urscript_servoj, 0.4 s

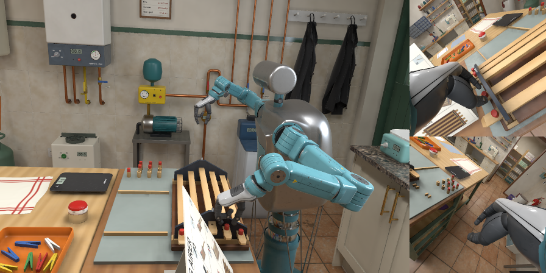R joints 97 82 -59 137 88 -77 51, 414 -268 1049, -2 17 -99, 99 14 0, 14, tips 15 27 125, 15 67 126, 7 43 74. L joints 124 120 -94 111 97 -73 -1, 338 544 977, 1 -18 -98, -100 -7 0, 12, tips 15 -28 125, 15 -65 125, 6 -44 74. Torso joints 231. Base. Camera 448 1413 1516, -3 -95 -31, -100 1 6
servoj([1.6958, 1.4389, -1.0255, 2.3873, 1.5348, -1.3480, 0.8976]) # right
rq_move(219) # right
set_thumb([0.015, 0.027, 0.125]) # right
set_index([0.015, 0.067, 0.126]) # right
set_middle([0.007, 0.043, 0.074]) # right
servoj([2.1636, 2.0928, -1.6381, 1.9445, 1.6881, -1.2660, -0.0222]) # left
rq_move(223) # left
set_thumb([0.015, -0.028, 0.125]) # left
set_index([0.015, -0.065, 0.125]) # left
set_middle([0.006, -0.044, 0.074]) # left
set_torso([0.231])
set_base([0.000, 0.000, 0.0000])

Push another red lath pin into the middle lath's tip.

servoj([1.6918, 1.4395, -1.0287, 2.3877, 1.5307, -1.3440, 0.8975]) # right
servoj([2.1983, 1.9297, -1.4000, 1.8920, 1.7307, -1.5099, 0.1249]) # left
rq_move(222) # left
set_thumb([0.015, -0.027, 0.125]) # left
set_index([0.015, -0.066, 0.125]) # left
set_torso([0.233])
set_base([0.000, 0.000, -0.0001])
